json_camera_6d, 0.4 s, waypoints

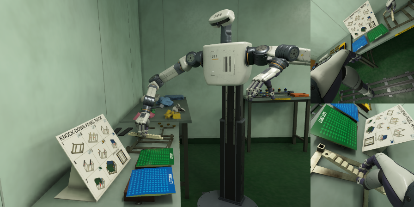R -67 196 1426, 4 98 17, -45 17 -88, 11, tips 15 33 124, 23 59 126, 6 59 125, -10 42 56, -22 41 51. L 478 -26 1021, 4 99 16, 100 -5 8, 96, tips 15 12 123, 21 -106 124, 4 -106 125, -13 -107 122, -28 -104 102. Base. Camera 1336, -5 -99 -16
{"right": {"position": [-0.067, 0.196, 1.426], "rotation": [0.892, 0.037, -0.450, -0.450, 0.173, -0.876], "gripper": 0.011, "thumb": [0.015, 0.033, 0.124], "index": [0.023, 0.059, 0.126], "middle": [0.006, 0.059, 0.125], "ring": [-0.010, 0.042, 0.056], "little": [-0.022, 0.041, 0.051]}, "left": {"position": [0.478, -0.026, 1.021], "rotation": [-0.085, -0.160, 0.984, 0.996, -0.054, 0.077], "gripper": 0.096, "thumb": [0.015, 0.012, 0.123], "index": [0.021, -0.106, 0.124], "middle": [0.004, -0.106, 0.125], "ring": [-0.013, -0.107, 0.122], "little": [-0.028, -0.104, 0.102]}, "base": [0.000, 0.000, 0.000]}

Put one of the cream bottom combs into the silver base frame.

{"right": {"position": [-0.039, 0.238, 1.422], "rotation": [0.975, -0.012, -0.223, -0.217, 0.169, -0.961], "gripper": 0.000, "thumb": [0.017, 0.050, 0.119], "index": [0.022, 0.050, 0.123], "middle": [0.006, 0.051, 0.122], "ring": [-0.010, 0.042, 0.057], "little": [-0.021, 0.041, 0.051]}, "left": {"position": [0.477, -0.026, 1.021], "rotation": [-0.084, -0.160, 0.984, 0.996, -0.054, 0.077], "gripper": 0.096, "thumb": [0.015, 0.012, 0.123], "index": [0.021, -0.106, 0.124], "middle": [0.004, -0.106, 0.125], "ring": [-0.013, -0.107, 0.122], "little": [-0.028, -0.104, 0.102]}, "base": [0.000, 0.000, 0.000]}
